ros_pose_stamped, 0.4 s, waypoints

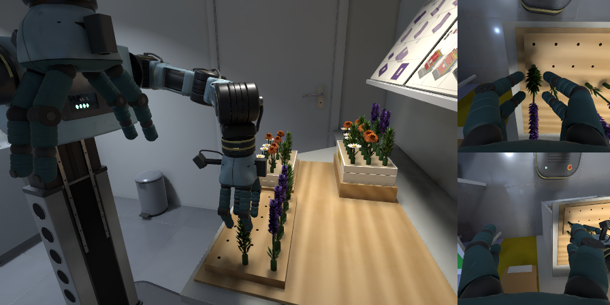R 438 -252 346, 0 0 -100, 0 100 0, 112, tips 19 -66 131, 19 66 131, -19 66 131, -19 -66 131. L 526 -51 144, 0 0 -100, -9 100 0, 28, tips 19 22 131, 19 -22 130, -19 -21 131, -19 22 131. Base. Camera 685 -422 413, -41 85 -32, 91 42 -6
right_pose: {position: {x: 0.4384, y: -0.2522, z: 0.3461}, orientation: {x: 0.000, y: -1.000, z: 0.000, w: 0.001}}
right_gripper: {position: 0.1117}
right_thumb: {thumb_x: 0.0186, thumb_y: -0.0659, thumb_z: 0.1311}
right_index: {index_x: 0.0186, index_y: 0.0657, index_z: 0.1312}
right_middle: {middle_x: -0.0186, middle_y: 0.0657, middle_z: 0.1312}
right_ring: {ring_x: -0.0186, ring_y: -0.0657, ring_z: 0.1312}
left_pose: {position: {x: 0.5257, y: -0.0509, z: 0.1445}, orientation: {x: -0.045, y: 0.999, z: 0.001, w: 0.000}}
left_gripper: {position: 0.0280}
left_thumb: {thumb_x: 0.0189, thumb_y: 0.0217, thumb_z: 0.1308}
left_index: {index_x: 0.0186, index_y: -0.0225, index_z: 0.1304}
left_middle: {middle_x: -0.0186, middle_y: -0.0214, middle_z: 0.1307}
left_ring: {ring_x: -0.0186, ring_y: 0.0217, ring_z: 0.1307}
base: {forward: 0.0000, left: 0.0000, turn_left: 0.000}

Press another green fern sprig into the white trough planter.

right_pose: {position: {x: 0.4386, y: -0.2523, z: 0.3460}, orientation: {x: 0.000, y: -1.000, z: 0.000, w: 0.001}}
right_thumb: {thumb_x: 0.0186, thumb_y: -0.0658, thumb_z: 0.1312}
left_pose: {position: {x: 0.5262, y: -0.0506, z: 0.1260}, orientation: {x: -0.045, y: 0.999, z: 0.001, w: 0.001}}
left_gripper: {position: 0.0232}
left_thumb: {thumb_x: 0.0189, thumb_y: 0.0193, thumb_z: 0.1305}
left_index: {index_x: 0.0186, index_y: -0.0193, index_z: 0.1299}
left_middle: {middle_x: -0.0186, middle_y: -0.0178, middle_z: 0.1309}
left_ring: {ring_x: -0.0186, ring_y: 0.0193, ring_z: 0.1302}
base: {forward: 0.0000, left: -0.0001, turn_left: 0.000}
